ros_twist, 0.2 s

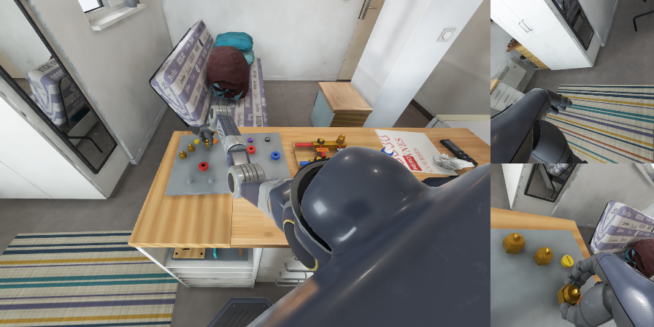R 692 -405 947, 0 -1 -100, 100 -3 0, 23, tips 15 29 124, 24 66 125, 6 66 125, -10 41 61, -21 40 55. L 422 330 1065, 0 0 -100, -100 0 0, 96, tips 15 12 123, 21 -106 124, 4 -106 125, -13 -107 122, -28 -104 102. Base. Head -45 48. Camera 90 -55 1550, 47 -47 -74, -71 -71 0

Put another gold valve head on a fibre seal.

right_twist: {linear: {x: -0.132, y: -0.085, z: 0.094}, angular: {x: 0.00, y: 0.00, z: -0.05}}
right_gripper: {position: 0.008}
right_thumb: {thumb_x: 0.000, thumb_y: 0.000, thumb_z: 0.000}
right_index: {index_x: 0.000, index_y: 0.000, index_z: 0.000}
right_middle: {middle_x: 0.000, middle_y: 0.000, middle_z: 0.000}
right_ring: {ring_x: 0.000, ring_y: 0.000, ring_z: -0.006}
right_little: {little_x: -0.001, little_y: 0.000, little_z: -0.006}
left_twist: {linear: {x: 0.000, y: 0.000, z: 0.000}, angular: {x: 0.00, y: 0.00, z: 0.00}}
left_gripper: {position: 0.096}
left_thumb: {thumb_x: 0.000, thumb_y: 0.000, thumb_z: 0.000}
left_index: {index_x: 0.000, index_y: 0.000, index_z: 0.000}
left_middle: {middle_x: 0.000, middle_y: 0.000, middle_z: 0.000}
left_ring: {ring_x: 0.000, ring_y: 0.000, ring_z: 0.000}
left_little: {little_x: 0.000, little_y: 0.000, little_z: 0.000}
cmd_vel: {linear: {x: 0.000, y: 0.000}, angular: {z: 0.00}}
head: {pan: 0.00, tilt: 0.00}
